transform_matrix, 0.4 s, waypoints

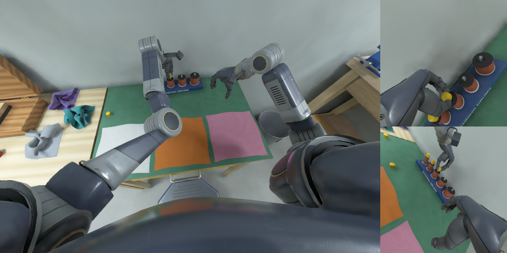R 506 -210 962, 0 1 -100, 87 49 0, 70, tips 15 4 125, 24 89 125, 6 89 125, -10 40 66, -22 39 59. L 702 19 924, 1 0 -100, -96 27 -1, 13, tips 16 -30 124, 24 -58 126, 7 -59 125, -10 -43 56, -22 -42 51. Base. Head -8 61. Camera 99 -11 1395, 48 -7 -87, -14 -99 0
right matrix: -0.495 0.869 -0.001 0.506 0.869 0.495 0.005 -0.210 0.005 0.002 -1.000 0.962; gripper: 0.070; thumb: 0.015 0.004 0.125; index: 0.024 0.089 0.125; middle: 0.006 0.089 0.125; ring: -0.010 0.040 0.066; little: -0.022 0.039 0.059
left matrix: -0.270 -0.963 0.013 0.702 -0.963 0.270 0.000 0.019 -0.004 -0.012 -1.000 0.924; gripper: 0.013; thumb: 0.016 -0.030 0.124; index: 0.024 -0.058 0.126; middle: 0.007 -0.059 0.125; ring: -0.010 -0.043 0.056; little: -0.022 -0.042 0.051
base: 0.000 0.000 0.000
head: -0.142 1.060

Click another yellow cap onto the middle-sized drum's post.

right index: 0.024 0.090 0.125; ring: -0.010 0.040 0.065
left matrix: -0.270 -0.963 0.012 0.702 -0.963 0.270 0.000 0.019 -0.003 -0.012 -1.000 0.920; gripper: 0.000; thumb: 0.017 -0.047 0.119; index: 0.022 -0.047 0.122; middle: 0.006 -0.052 0.122; little: -0.021 -0.041 0.051
